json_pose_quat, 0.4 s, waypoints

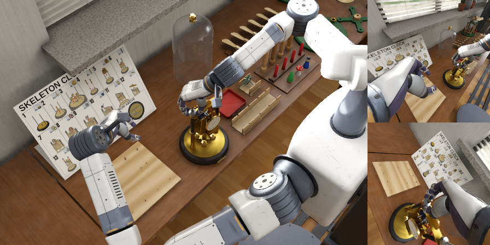R 490 70 258, 0 0 -100, 82 57 0, 18, tips 15 31 124, 24 64 125, 6 64 125, -10 42 57, -22 41 52. L 504 295 364, -24 -52 -82, -91 42 0, 21, tips 16 -22 124, 15 -72 126, 6 -43 74, -10 -40 66, -22 -39 59. Base. Camera -87 645 1322, 43 -40 -81, -70 -71 -2
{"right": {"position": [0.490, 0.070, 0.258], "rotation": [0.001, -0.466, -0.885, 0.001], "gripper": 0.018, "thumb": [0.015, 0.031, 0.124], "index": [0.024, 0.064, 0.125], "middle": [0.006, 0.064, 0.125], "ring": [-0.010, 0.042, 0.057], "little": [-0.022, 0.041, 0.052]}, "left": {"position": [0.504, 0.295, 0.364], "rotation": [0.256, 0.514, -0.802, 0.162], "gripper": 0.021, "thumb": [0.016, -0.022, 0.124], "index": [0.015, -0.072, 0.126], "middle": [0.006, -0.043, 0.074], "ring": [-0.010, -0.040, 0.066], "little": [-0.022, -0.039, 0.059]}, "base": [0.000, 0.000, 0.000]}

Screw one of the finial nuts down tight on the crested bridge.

{"right": {"position": [0.492, 0.070, 0.258], "rotation": [0.003, -0.793, -0.609, -0.001], "gripper": 0.004, "thumb": [0.017, 0.048, 0.119], "index": [0.022, 0.055, 0.123], "middle": [0.006, 0.056, 0.122], "ring": [-0.010, 0.042, 0.056], "little": [-0.021, 0.042, 0.051]}, "left": {"middle": [0.006, -0.044, 0.074], "little": [-0.021, -0.039, 0.059]}}
